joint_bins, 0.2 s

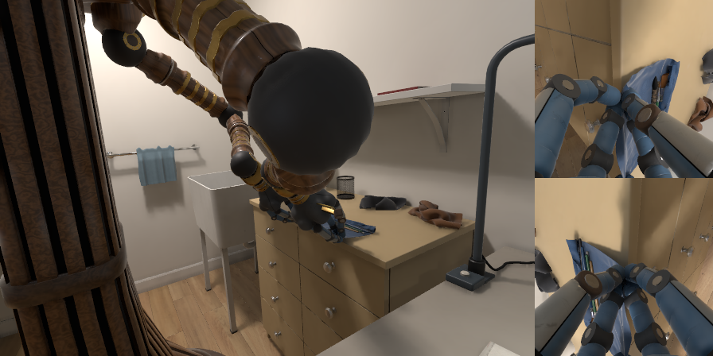R joints 82 55 -141 125 -10 -66 -56, 526 -230 180, 66 0 -75, -53 71 -47, 1, tips 0 -10 182, 12 0 183, 2 10 184, -11 -2 184. L joints 18 63 -129 113 9 -89 -15, 526 -35 180, 66 0 -75, 54 70 47, 0, tips 0 8 183, 19 0 172, 4 -8 183, -11 0 184. Torso joints 463. Base. Camera 0 -781 494, 48 86 -18, 86 -50 -7

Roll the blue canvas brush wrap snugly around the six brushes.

129 127 126 126 125 132 130 0 128 128 128 128 128 128 128 128 128 128 128 128 128 127 127 127 126 128 129 0 128 128 128 128 128 128 128 128 128 128 128 128 128 128 128 128
